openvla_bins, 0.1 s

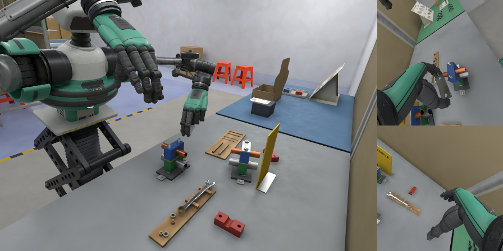R -106 -75 445, -6 91 42, 81 29 -50, 96, tips 15 -12 123, 21 106 124, 4 106 125, -13 107 122, -28 104 102. L 3 8 778, -6 91 41, 27 -39 88, 69, tips 15 -5 124, 24 -89 125, 7 -89 125, -10 -42 57, -22 -42 51. Base. Camera 483, 6 -91 -42

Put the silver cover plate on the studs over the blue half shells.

128 128 128 128 128 128 255 128 128 128 128 128 128 128 128 128 128 128 128 128 128 128 118 130 119 127 147 136 144 128 128 128 128 128 128 128 128 128 128 128 128 128 128 128 128 128 128
